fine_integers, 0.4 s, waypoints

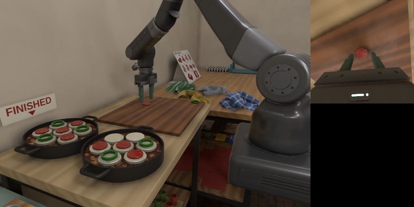R 608 -274 46, 0 0 -100, -30 -95 0, 55. Base. Camera 140 616 320, 41 -87 -29, -91 -42 -1
60754,-27433,4635,31025,-4838,-54,5523,0,0,0

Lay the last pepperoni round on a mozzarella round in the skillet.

60703,-27277,4635,31025,-4841,-56,5523,-6,12,0
